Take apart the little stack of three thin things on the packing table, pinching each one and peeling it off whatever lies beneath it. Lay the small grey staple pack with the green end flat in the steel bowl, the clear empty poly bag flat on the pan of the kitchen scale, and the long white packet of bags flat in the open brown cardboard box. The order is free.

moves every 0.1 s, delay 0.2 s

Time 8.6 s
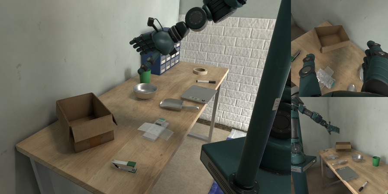C526 R496558453419558513490465593126t500424645i535574647m512574647r488574647l465574647

hold
Ri500503499l500503499
Ri500511495l500511495
Ri500517491l500517491
Ri500521487l500521487
Ri500516489l500516489
Ri500511492l500511492
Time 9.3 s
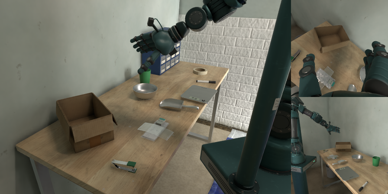C526 R496558453419558513490465593126t500424645i535589639m512574647r488574647l465589639

Ri500507495l500507495
hold
Ri500502498l500502498
R501501500499501498500t500504500i500501499m500496500r500496500l500501499
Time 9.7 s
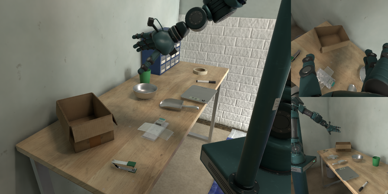C526 R496558453419558513490465593126t500424644i535602630m512574647r488574647l465602630

R502503500499501496500t500507500m500493500r500493500
R503508499497503492500t500510500m500490500r500490500
R505513498495505487500t500510500m500490500r500490500
R507516497494507484500t500510499m500490499r500490499
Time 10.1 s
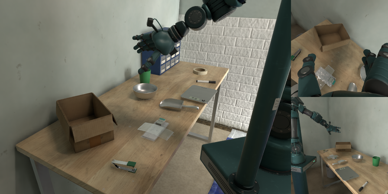C526 R497560453423563513490467594118t500430645i535601631m512566647r488566647l465601631

R509519497494508483500t500508499m500490499r500490499
R510522498494510483500t500507500m500490500r500490500
R511525497494511484500t500506499m500495500r500495500
R513529496494513486500t500507499m500494500r500494500
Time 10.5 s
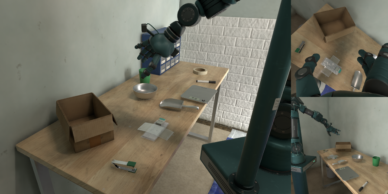C526 R501568452441580515494478597096t500440645i535601631m512554646r488554646l465601631

R516534496494515488500t500508499
R518539496494517491500t500499500m500497500r500497500
R520543495494518496500t500503500i500499500m500494500r500494500l500499500
R522545494493518499500t500501500i500502498m500499500r500499500l500502498
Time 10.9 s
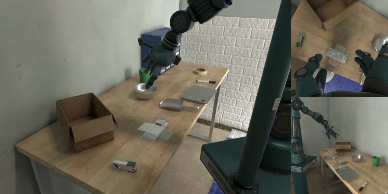C526 R507582450459589517512486598085t500445644i535601631m512548646r488548646l465601631

R523545494492519501500t500505500m500501500r500501500
R521544495491518500500
R518540496490516497500t500504500
R515535497489515493500i500504496l500504496
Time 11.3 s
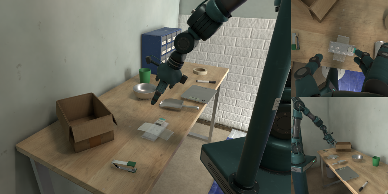C526 R516600448464592517537497593082t500447644i535600632m512547646r488547646l465600632

R514532498489514490500
R511530498490513488500
R509529499491512487500
R508529499492512486500
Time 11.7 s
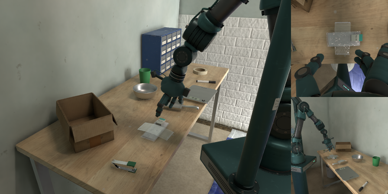C526 R522614447478597509555505583080t500449644i535600631m512548646r488548646l465600631

R506529499493511485500
R505530498494509488500
R503532499497505493500
R502526500
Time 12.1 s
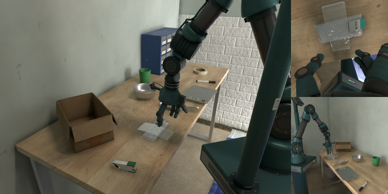C526 R525626446498600501568501573080t500449644i535600631m512548646r488548646l465600631

R501518500
R501508500
hold
hold
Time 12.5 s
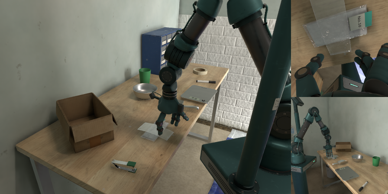C526 R526634446500600500569500572080t500449644i535600631m512548646r488548646l465600631

R499500500
R499505500
R499509499
R500511499
R499511500
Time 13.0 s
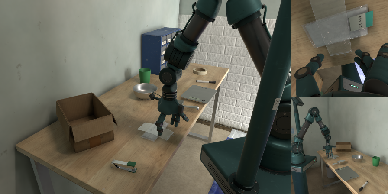C526 R526636446500600500569500572080t500449644i535600631m512548646r488548646l465600631

R500510500
R500508500
R500505500
R499504500
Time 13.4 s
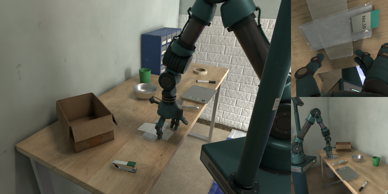C526 R526640446500600500569500572080t500449644i535600631m512548646r488548646l465600631

hold
hold
hold
hold
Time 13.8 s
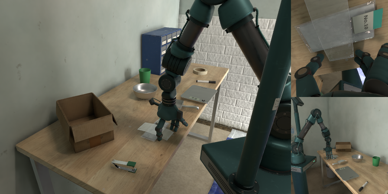C526 R526641446500600500569500572080t500449644i535600631m512548646r488548646l465600631

R501501500
hold
R500502500
hold
R500501500
hold
Rt500501500i500502498m500498500r500498500l500502498
Rt500505500m500494500r500494500
Rt500508500m500491500r500491500
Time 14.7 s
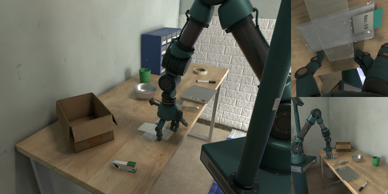C526 R526641446500600501569499572080t500449644i535600631m512548646r488548646l465600631

Rt500511500m500488500r500488500
Rt500510500m500487500r500487500
Rt500508500m500488500r500488500
Rt500508500m500488500r500488500
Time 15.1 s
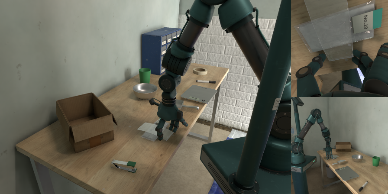C526 R526641446500600500569500572063t500457644i535599632m512538646r488538646l465599632

Rt500510500m500488500r500488500
Rt500512500m500489500r500489500
Rt500512500m500489500r500489500
Rt500512499m500496500r500494500
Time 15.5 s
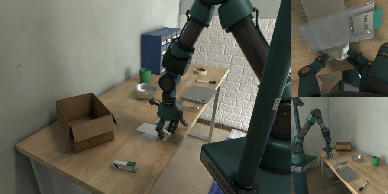C526 R526641446500600500569500572042t500464645i535599632m512524646r488524646l465599632

Rt500513499m500496500r500496500
Rt500513499m500496500r500496500
Rt500501500m500499500r500499500
Rt500504499i500502498m500496499r500496499l500502498
